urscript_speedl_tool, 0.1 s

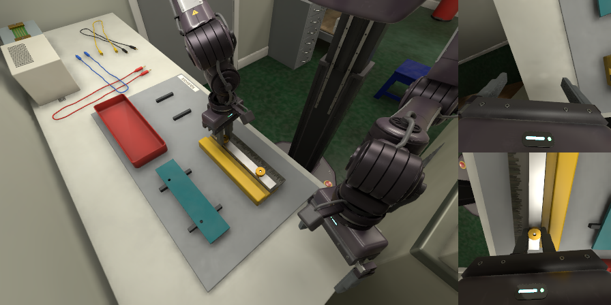R -19 500 426, 0 100 0, -68 0 -73, 23. L 168 444 99, -12 96 -25, -28 21 94, 110. Base. Camera 554, -1 80 60, 100 1 0

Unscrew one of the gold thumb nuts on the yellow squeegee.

speedl(in_tool([0.004, -0.005, -0.001, 0.01, 0.00, -2.13]), a=5) # right
rq_move(255) # right
speedl(in_tool([0.000, 0.000, 0.000, 0.00, 0.00, 0.00]), a=5) # left
rq_move(0) # left
set_base([0.000, 0.000, 0.00])
